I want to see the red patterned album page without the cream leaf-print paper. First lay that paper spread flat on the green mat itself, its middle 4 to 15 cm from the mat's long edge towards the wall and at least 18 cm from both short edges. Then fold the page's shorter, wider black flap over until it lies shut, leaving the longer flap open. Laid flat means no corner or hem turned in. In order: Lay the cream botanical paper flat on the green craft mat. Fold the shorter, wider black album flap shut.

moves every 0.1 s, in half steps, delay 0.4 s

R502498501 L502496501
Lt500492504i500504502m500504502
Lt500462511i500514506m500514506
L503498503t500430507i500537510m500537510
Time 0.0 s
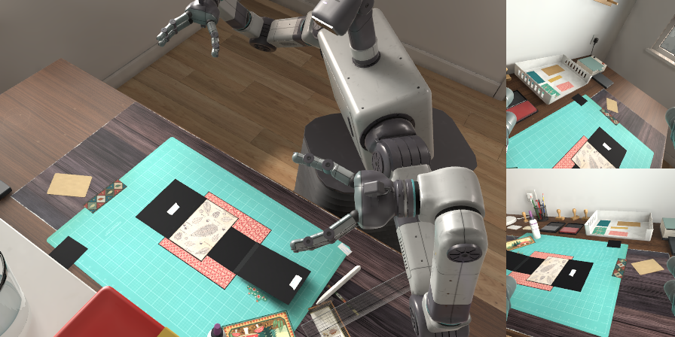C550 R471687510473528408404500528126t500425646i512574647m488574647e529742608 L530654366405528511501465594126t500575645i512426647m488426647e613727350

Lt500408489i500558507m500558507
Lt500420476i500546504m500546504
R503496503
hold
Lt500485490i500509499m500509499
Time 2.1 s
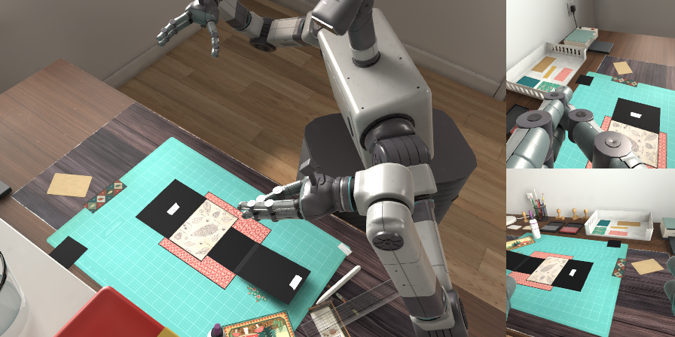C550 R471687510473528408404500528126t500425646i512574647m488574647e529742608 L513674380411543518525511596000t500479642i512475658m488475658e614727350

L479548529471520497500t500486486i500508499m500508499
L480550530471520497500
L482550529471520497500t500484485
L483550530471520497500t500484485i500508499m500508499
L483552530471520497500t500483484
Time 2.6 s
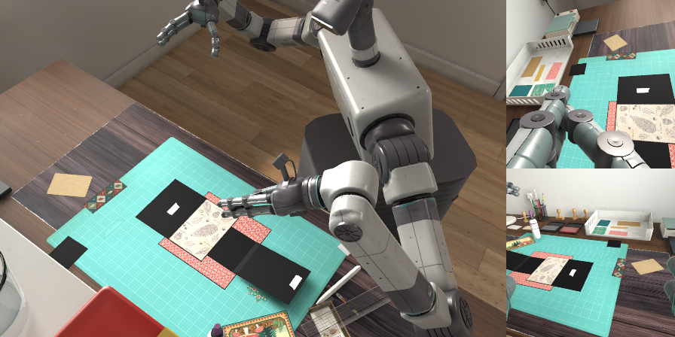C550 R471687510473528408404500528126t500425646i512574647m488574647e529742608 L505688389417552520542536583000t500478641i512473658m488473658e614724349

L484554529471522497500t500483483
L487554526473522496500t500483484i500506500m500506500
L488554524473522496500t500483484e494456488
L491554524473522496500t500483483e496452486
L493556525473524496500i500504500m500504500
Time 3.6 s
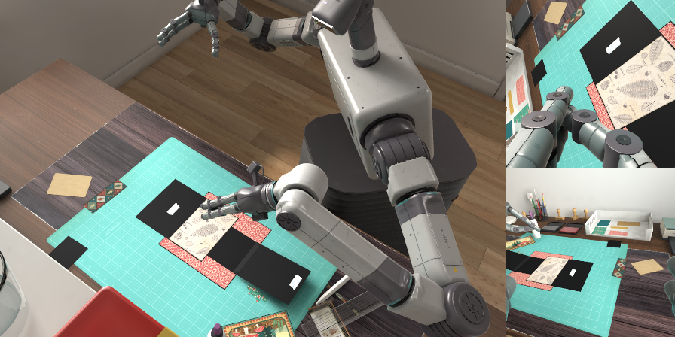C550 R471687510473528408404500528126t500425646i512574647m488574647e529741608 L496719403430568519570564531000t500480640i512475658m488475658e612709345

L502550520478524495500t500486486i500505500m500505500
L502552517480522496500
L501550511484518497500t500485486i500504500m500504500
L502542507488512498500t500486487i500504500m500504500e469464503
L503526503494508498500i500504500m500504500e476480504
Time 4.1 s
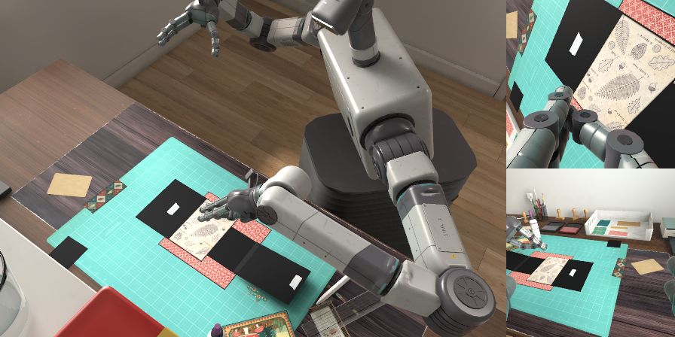C550 R471687510473528408404500528126t500425646i512574647m488574647e529741608 L494734409437576517577564498000t500480640i512476658m488476658e606692342

Lt500485487i500504500m500504500
L503498500t500486488
hold
Lt500485488
Lt500486489
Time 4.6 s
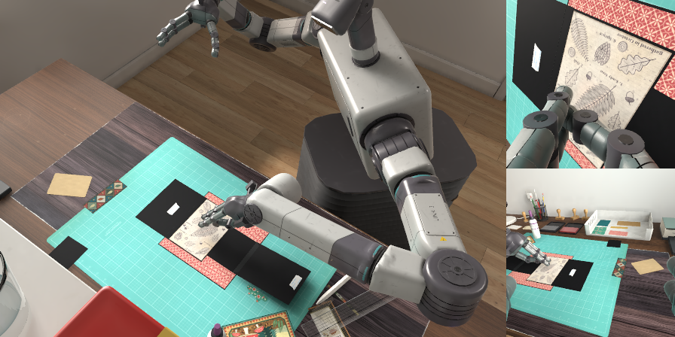C550 R471687510473528408404500528126t500425646i512574647m488574647e529742608 L494747412442580516577560479000t500480640i512476658m488476658e599679343

hold
L503494500t500486488
Lt500487489i500504499m500504499
Lt500486489i500504499m500504499
Li500505499m500505499
Li500505498m500505498
hold
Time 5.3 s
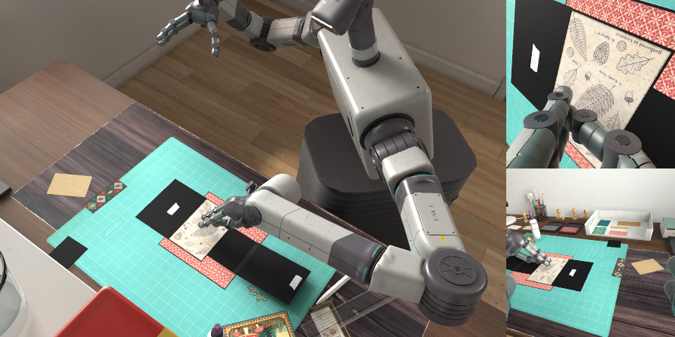C550 R471687510473528408404500528126t500425646i512574647m488574647e529742608 L494747412442580516577560479000t500480641i512475658m488475658e599679343

L506502499t500486488i500504499m500504499
L506506499t500490491i500504499m500504499
L503508500t500490490i500505500m500505500
L503508500t500489490i500506499m500506499
L504508501t500487488i500506499m500506499
L504508501t500490492i500505499m500505499
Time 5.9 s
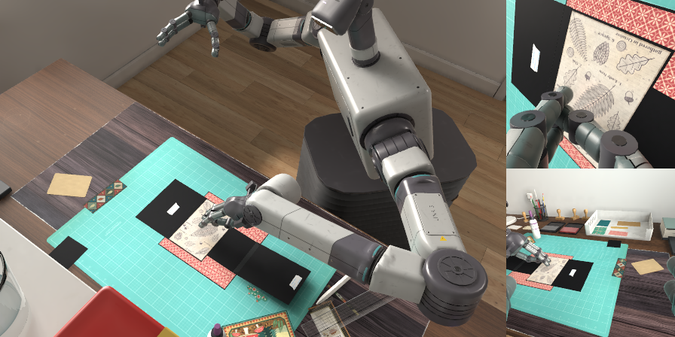C550 R471687510473528408404500528126t500425646i512574647m488574647e529741608 L494747412442580516577560479000t500477639i512476657m488476657e599680343

L504508498t500489490i500506499m500506499
L504508498
L503508500t500490491i500505499m500505499
L503506500i500507499m500507499
L503504500t500487488i500505500m500505500
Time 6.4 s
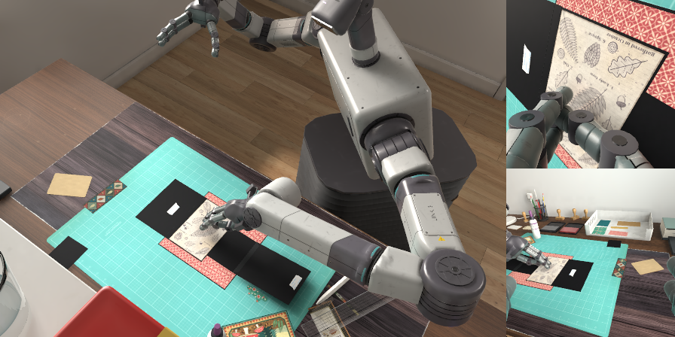C550 R471687510473528408404500528126t500425646i512574647m488574647e529742608 L495750412442580516577560479000t500477639i512476657m488476657e598680343

Lt500491491i500507499m500507499
Lt500488490i500508500m500508500
Lt500487490i500511499m500511499
Lt500488492i500512499m500512499
L503500500t500486490i500514498m500514498
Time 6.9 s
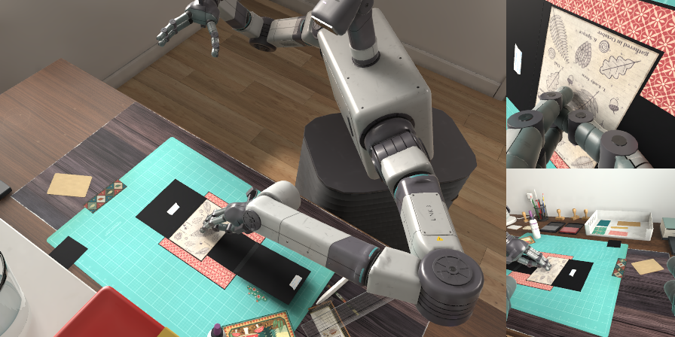C550 R471687510473528408404500528126t500425646i512574647m488574647e529742608 L495753412442580516577560479000t500477639i512476657m488476657e597679343

L503502497500498500500t500485489i500516498m500516498
L503502490500492500500t500486490i500518497m500518497
L502502481500482500500t500486490i500521497m500521497
L501502473500472500500t500488491i500523496m500523496
L501502464498466499500t500488491i500525496m500525496
L498502462498462499500i500526495m500526495
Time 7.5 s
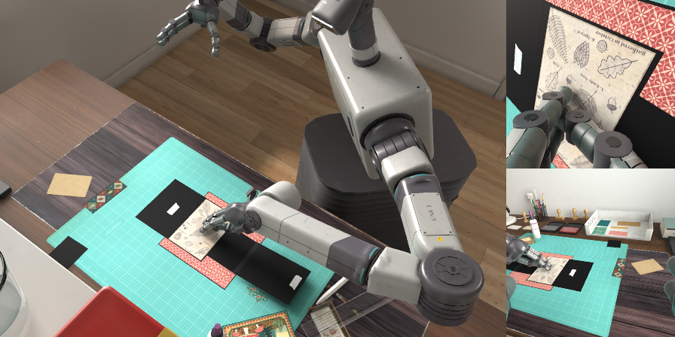C550 R471687510473528408404500528126t500425646i512574647m488574647e529741608 L495753412442580516577560479000t500476640i512475657m488475657e598680343

L496502463500462500500t500487491i500528494m500528494
L493502464500462500500i500532493m500533492
L491502464498462499500i500532492m500533492
L489502466498460499500i500534491m500534491
L487504469498460499500t500486490i500537489m500535490
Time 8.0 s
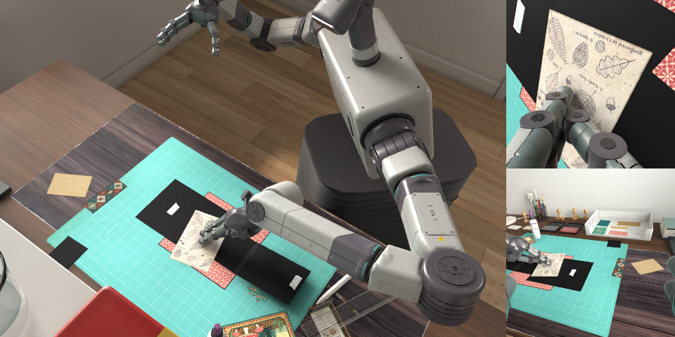C550 R471687510473528408404500528126t500425646i512574647m488574647e529742608 L494752404439579501579561499000t500477642i512476658m488477658e597679343

L484504469498462499500t500486490i500537488m500536489
L480502468498462499500i500538488m500537488
L480502468500460500500t500485490i500538487m500536488
L478504470500462500500i500537487m500535487
L477504468498462499500i500536486
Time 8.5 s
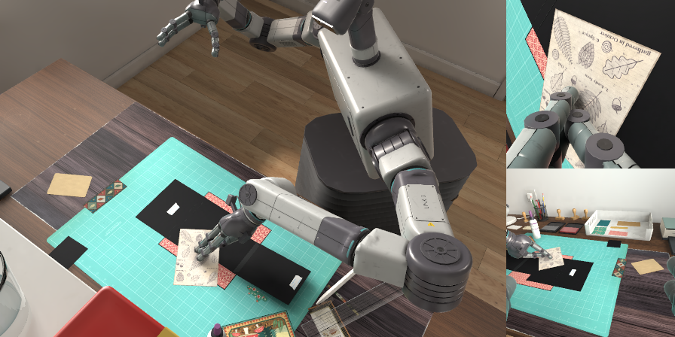C550 R471687510473528408404500528126t500425646i512574647m488574647e529742608 L491752395441578480574562526000t500479643i512481657m488482657e588670346

L476502470498462499500t500484490m500533487
L473502470500462500500t500483489
L471502469500460500500t500483489
L470502468500460500500t500483489m500529488
L468502469500462500500
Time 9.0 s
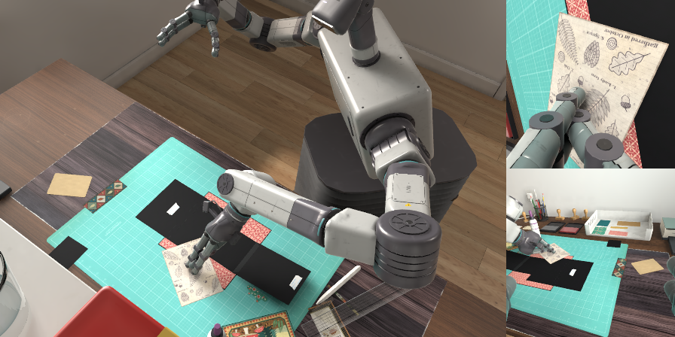C550 R471687510473528408404500528126t500425646i512574647m488574647e529742608 L486751387451577460560563549000t500481645i512488656m488490656e574662352

L468502469500464500500
L470500470500464500500m500527489
L476500475500470500500t500483489
L484500482499480502500i500530488m500526490
L492500491499490502500m500525490
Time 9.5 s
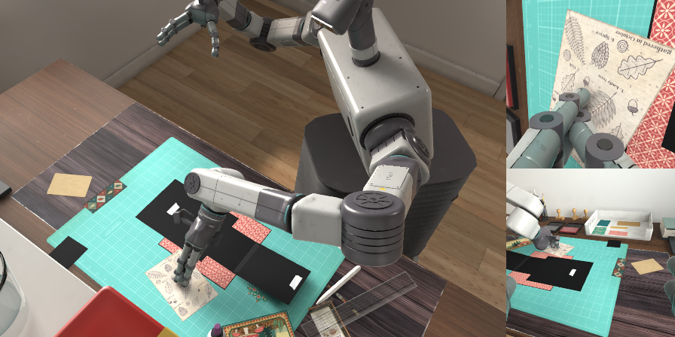C550 R471687510473528408404500528126t500425646i512574647m488574647e529741608 L478751379468577445538564567000t500482645i512492655m488493655e561659359

Li500529488
L501500498m500525490
Lm500525491
R500498497498500499500t500503500i500497500m500497500 L501498498m500524491
R496502489498500493500t500509500i500491500m500491500 L501488498500502500500i500528488e500506497
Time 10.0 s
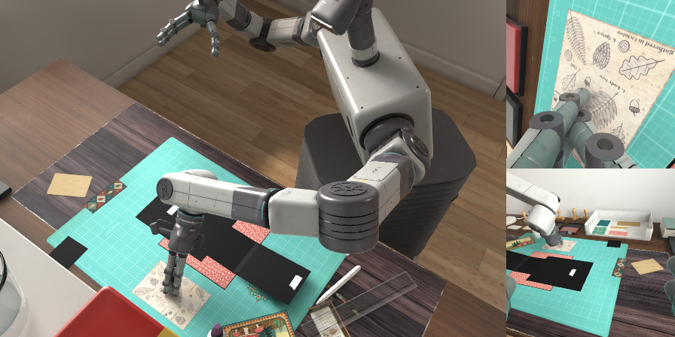C550 R471687510473528408404500528126t500425646i512574647m488574647e529741608 L473751374481576438522564573000t500482645i512492655m488493655e553660364

R491504477497500485500t500512500i500488500m500488500 L504470498500504500500m500524491e511512486
R483506463493498474500t500511500i500489500m500489500 L510436498497510503500i500511497m500508498e530502478
R478510454491498467500t500508499i500490499m500490499 L521408496495514503500i500502500m500502500e550484476
R478512451492498465500t500506500i500489500m500489500 L538400495495516503500t500484490i500499500m500500499e566480473
R478516451492498465500t500505500i500489500m500489500 L555408493495516503500m500502498e574480475
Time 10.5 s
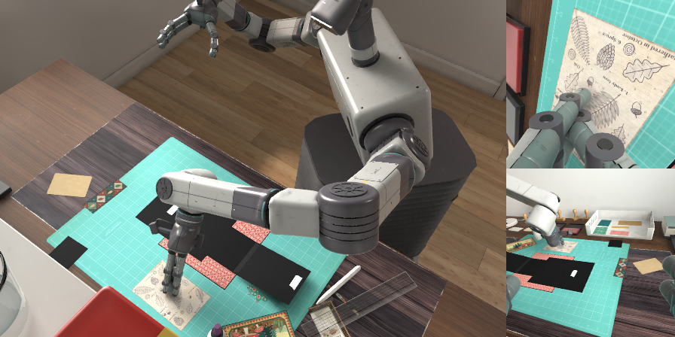C550 R470688509474528407404504528119t500431646i512567647m488567647e528742608 L473750373481576438523565573000t500482645i512493655m488492655e553660364

R479520447495498465500t500506500i500495500m500495500 L560412490495514503500i500504498e581482476
R480528442496500463500t500507500i500496500m500496500 L564414491493514502500t500489492i500501498m500502498e584498473
R481532441498500465500t500499500 L570422490493514502500t500490493i500502497m500503498
R481536438501498464500t500508501i500489500m500489500 L577428488493514502500i500503497m500503498
R482536436503498464500t500502500i500499500m500499500 L588442487494514501500t500490493i500503498e590578460
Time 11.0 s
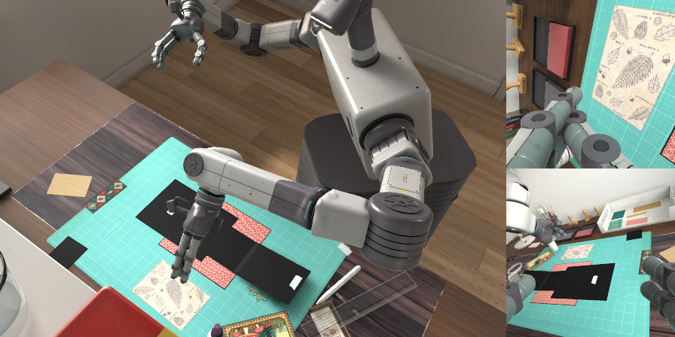C550 R464691496485528405410536525090t500443646i512551647m488551647e520741600 L481726372470573439530568566000t500478643i512485656m488485656e570656356

R485538433506500464500t500505500i500498500m500498500 L598454484496514502500t500490493e590618460
R487538433507500467500t500501499i500504500m500504500 L599466483495514503500t500490493i500503500m500503500e575650471
R488536436508500468500 L595470487493514502500e553660486
R487540433512502466500 L591470489494512501500t500491493i500503501e539650503
R489536434515502469500 L581474489494508501500m500503500e530618514
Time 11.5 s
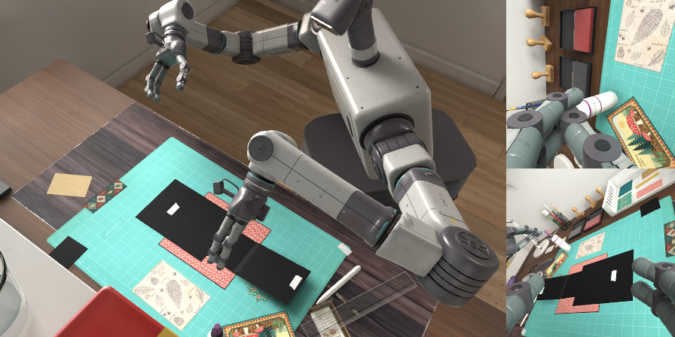C550 R458702479497532405427564524077t500450646i512545647m488545647e512742588 L502708369459569440538572558000t500476642i512485653m488485654e597667346

R491530444513502474500 L560478492496506502500i500503501m500503501e520576516
R494524457514504480500 L539488493t500489491e521528509
R494524459512504482500 L527490496498502499500t500489490i500503501m500503501e535490505
R494526451515506481500 L517492498498502499500t500489491i500502500m500502500e532478502
R492534440520508478500 L509494502i500501500m500501500e513484500
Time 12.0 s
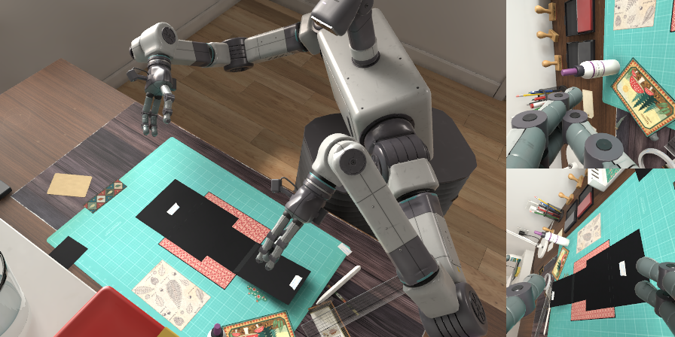C550 R455712460508542409450580532079t500451645i512547647m488547647e504739574 L525700366450565443542576550000t500476642i512485655m488485655e612709344

R491542436525510476500 Lt500488491i500500499m500500499e501490498
R489548434526512477500 Li500500499
R488552441525514482500 Li500500499m500501498
R491556454524514486500 Lt500489492i500501499
R495552468519510490500 Lm500501499
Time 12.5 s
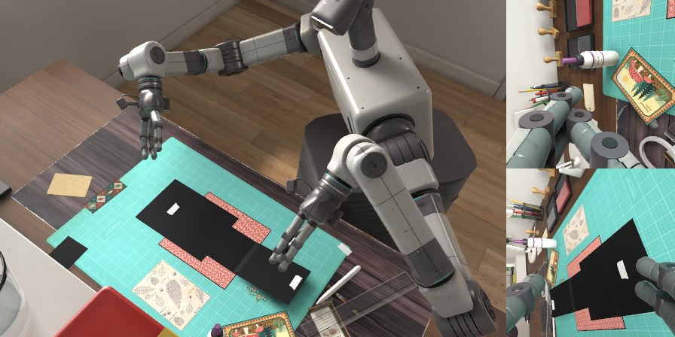C550 R454722446513554417468582548079t500451645i512547647m488547647e499734562 L530699365449565443543576548000t500478642i512484656m488484656e619712346

R498542483511506493500 Lt500490492i500502500m500501500
R499524494505504497500
Lt500491492i500502501m500502501
R502498501 Lt500491491
Lt500490491i500501500
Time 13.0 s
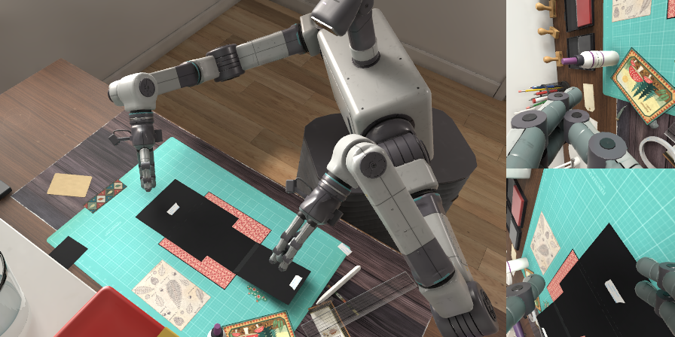C550 R451737432514568428485573567079t500451645i512547647m488547647e496727547 L530699365449565443543576548000t500476641i512484655m488485654e619711346

Lm500501501
R503496503 Li500499500
R503498503 Lt500489492i500499500m500500501
R502506504 Lt500489491i500501500
R501512506 Lt500490493i500500501m500502499
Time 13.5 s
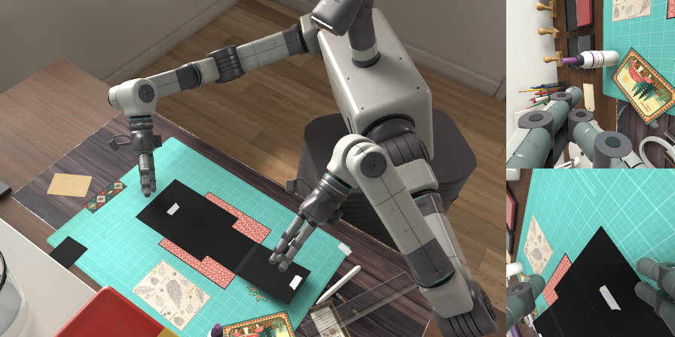C550 R451740432514569429487572568079t500451645i512547647m488547647e496727546 L530699365449565443543576548000t500478642i512485656m488485656e619711346

R500512503 Lt500488491i500500501m500505498
R502508501 Lt500487490i500500501m500505497
R503504503 Lt500491493m500499498
R503502503 Lt500491494m500500498
Li500502499m500500499
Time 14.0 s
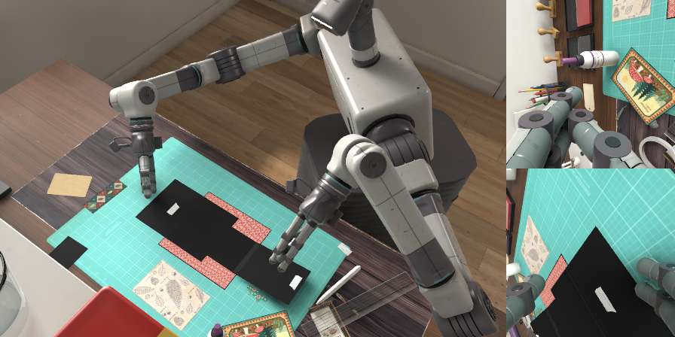C550 R451742432514569429487572568079t500451645i512547647m488547647e496728546 L530699365449565443543576548000t500478642i512484656m488484657e619711346

R503500500i500501500m500501500 Li500503498
R507500498i500502500m500502500 Lt500491495i500503498m500500501
R508498496
R511498496500500500500 Lt500493496i500504497m500501501
R511500496 Lt500495496m500501501
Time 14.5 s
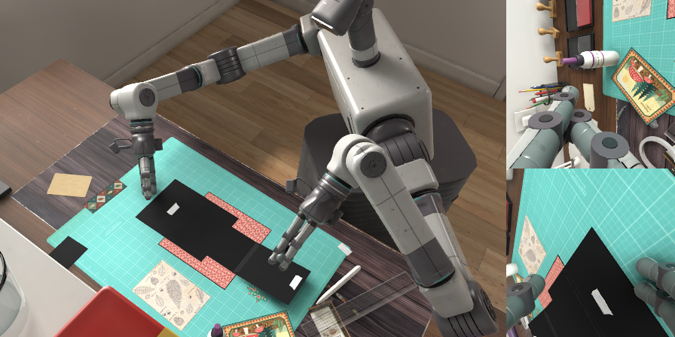C550 R451743432514569429487572568078t500451645i512547647m488547647e497729547 L530699365449565443543576548000t500477642i512481657m488486654e619711346

R511500496i500503499m500503499 Lt500495497
R508498496
Lt500494496i500502500m500501499
Ri500502500m500502500 Lt500494496
Lt500495496i500502501
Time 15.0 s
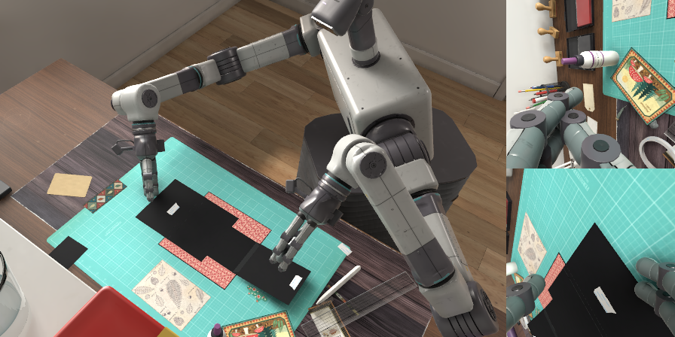C550 R452743431514570429487572568079t500451645i512547647m488547647e497729546 L530699365449565443543576548000t500476642i512485654m488483656e619711346

Lt500494496m500501499
Rm500502501 Li500503501m500501499
R504498501i500501501 Lt500493495m500501500
R506494499 Lt500493496
R506492499498502499500 Lt500494496i500506498m500501501
R504486501497502497500m500501500 Lt500493495i500505498
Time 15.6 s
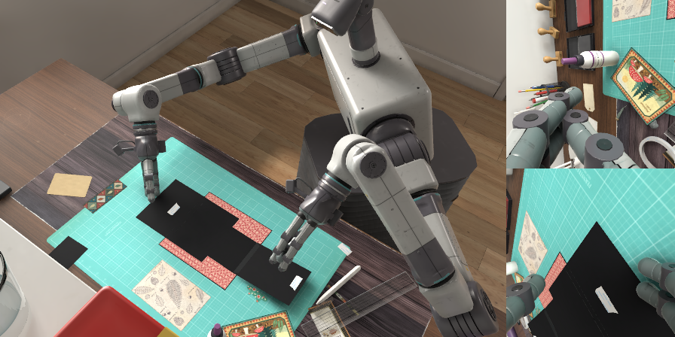C550 R453743431514570429487572568080t500451645i512548646m488548646e497729546 L530699365449565443543576548000t500477642i512484655m488485655e619711346

R502480501495500496500i500499500 Lt500494496i500505498m500501501
R502476501495500493500m500499500 Lt500494495i500502499m500501501
R504472501495500493500 Lt500493495i500502499
R504468501494500492500i500499500m500498500 Li500502500m500501500
R506468499494500492500 Lt500492495m500500499
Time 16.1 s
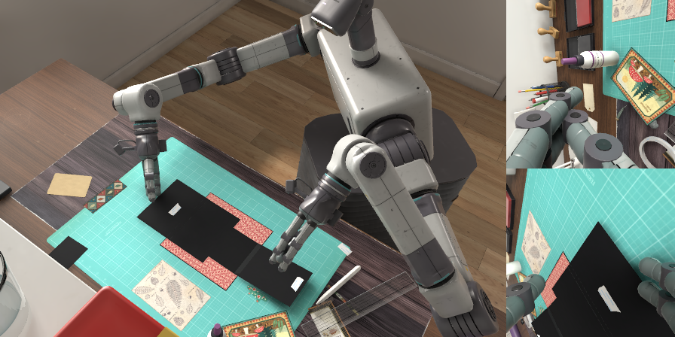C550 R454741430514569429488573568081t500451645i512549647m488550647e497729546 L530699365449565443543576548000t500477642i512485655m488484656e619711346

R506470499494500492500m500498500 Lt500493495i500502501m500501499
Lm500500499
Lt500493495m500501499
Li500505498
Li500504498m500501500
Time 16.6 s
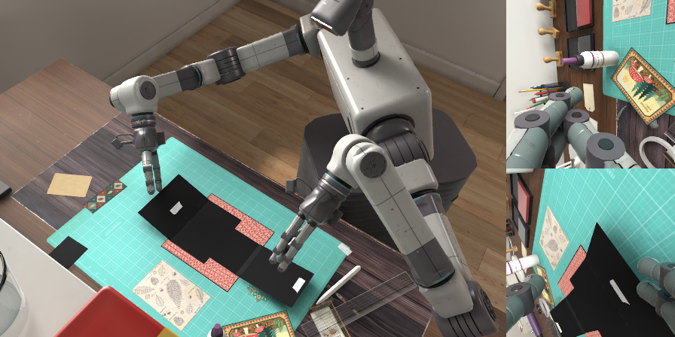C550 R455734430519564425493577564080t500451645i512549647m488549647e496728545 L530699365449565443543576548000t500477642i512485655m488483656e619711346

Li500505498
R503496503 Li500502499
R503494503 Lt500493495m500501501
R503494505 Li500502500
R502494504
Lm500501500
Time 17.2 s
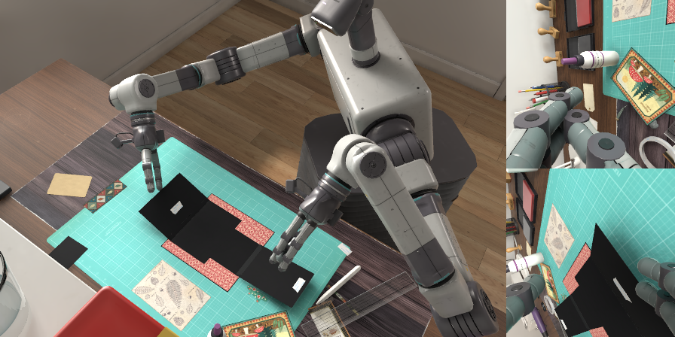C550 R455733430520563425494577563080t500451645i512548647m488548647e496728545 L530699365449565443543576548000t500477642i512485655m488484655e619711346

Li500503501m500500499
hold
R504486501497500495500 Lt500492495i500503500m500500499
R510472498493500489500 Lt500493495m500501499
R516462493489500486500 Li500502499m500501500
R523454488488500483500 Lt500493495i500500499
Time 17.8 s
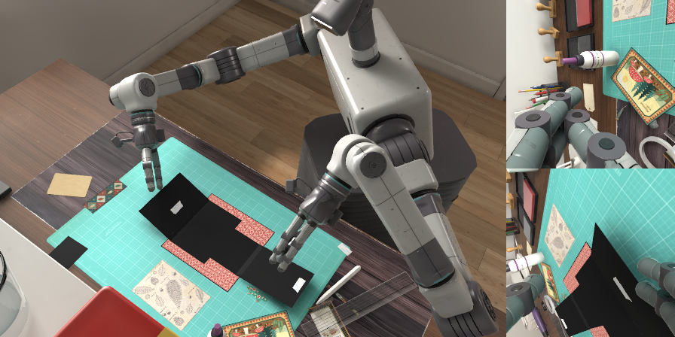C550 R455733430520563425494577563080t500451645i512548647m488548647e496728545 L530699365449565443543576548000t500477642i512484656m488483656e619711346

R534454481488500483500 Lt500492495
R543458473489500486500 Lt500493495i500500498m500501501
R553470466 Li500501498
R564478459 Li500501499
R571492454503500505500 Lt500493495i500501500m500501500
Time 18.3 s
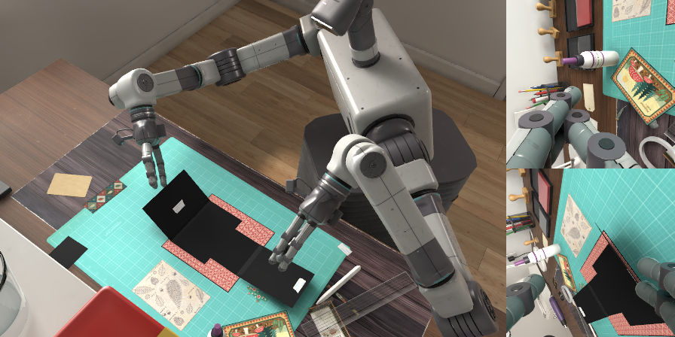C550 R458725428526555421503582558080t500451645i512548647m488548647e497728543 L530699365449565443543576548000t500477642i512483656m488484655e619711346

R572508453510500513500 Lm500501499
R571520454513500519500 Li500501501
R571532454514500521500e504496473 Lm500500499
R560540461515500523500e504498473 Lm500501498
R552542468514500521500e502494476 Li500502501m500501499
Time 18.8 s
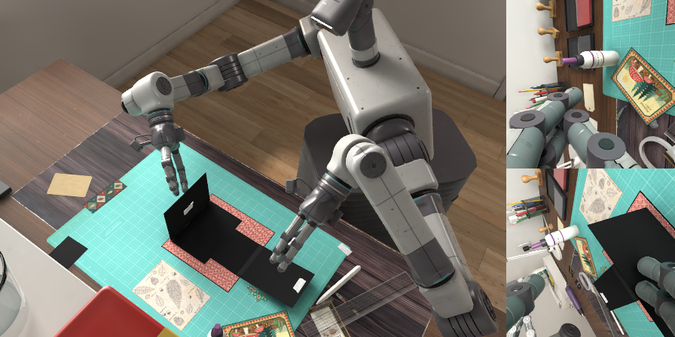C550 R473719417528551419507583555080t500451645i512548647m488548647e498730539 L530699365449565443543576548000t500476642i512485654m488482657e619711346

R540542476512500517500e502494481 Li500501500m500501500
R530542483510500513500 Lm500501501
R523540488507500511500 Li500501499
R515536494505500507500 Li500501499
R507528498503500505500 Li500501499
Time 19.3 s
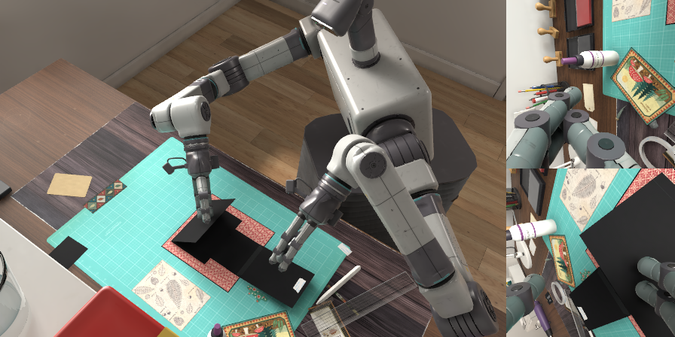C550 R490729406517565426491575565080t500451645i512548647m488548647e499728533 L530699365449565443543576548000t500476642i512483656m488484655e619711346

R506520499 Lm500501500
R504512501502500501500 Li500501500m500501499
R502508501
R502502501 Li500502501
Li500502501m500501499
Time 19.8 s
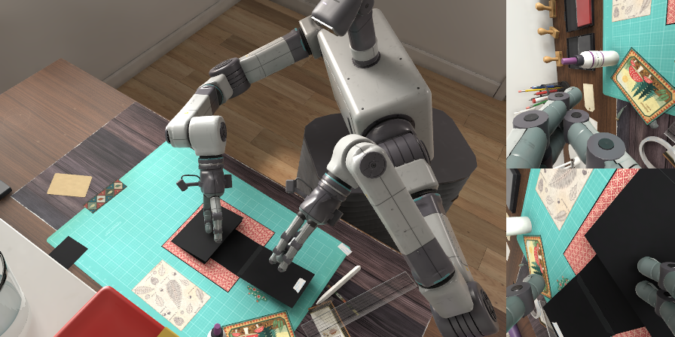C550 R495740403511571431485570570080t500451645i512548647m488548647e500729531 L530699365449565443543576548000t500476642i512484655m488483656e619711346

Rm500501500 Li500502500m500501500
Li500501500
Rt500499500i500501500m500502500 Li500501499m500501501
R500488503t500493500i500507500m500509500
R500474503t500488500i500515499m500517499 Li500501499m500502501
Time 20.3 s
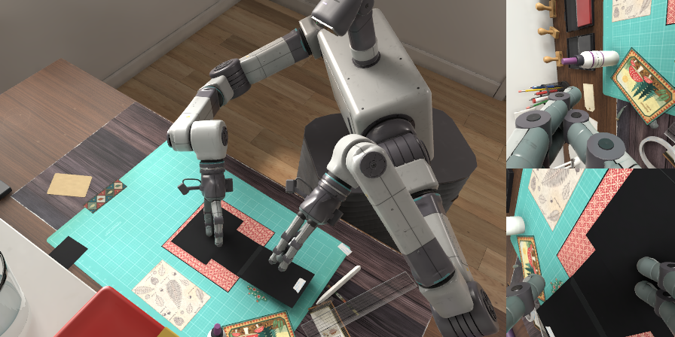C550 R495742402510572431485570570079t500451645i512548647m488547647e500730531 L530699365449565443543576548000t500476642i512483656m488484655e619711346

R501448508t500486500i500517499m500519499 Li500501498m500501500
R499422520t500482500i500517500m500515500 Li500501499
R494416542t500486501i500514500m500512500 Li500501500m500501499
R489424564m500508500 Li500501501
R485434578t500494499m500504500 Lm500501499
R486440581t500498499 Lm500501499
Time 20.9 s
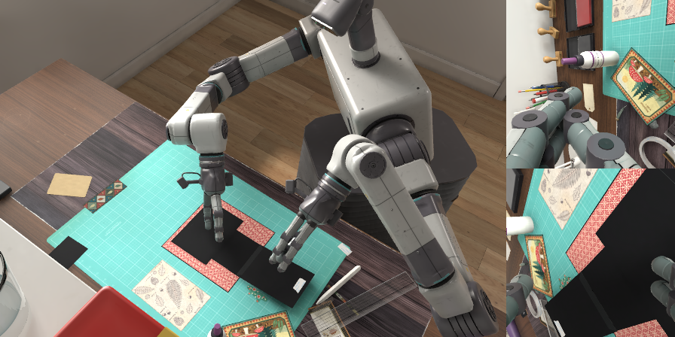C550 R495735403510572431485570570108t500438646i512563646m488564646e499727531 L530699365449565443543576548000t500476642i512484655m488483656e619711346

R486442581e491492546 Lm500502500
R487442580 Li500501500
R485446575 Li500501499
R486448571 Lm500502501
R490458559 Lm500501500
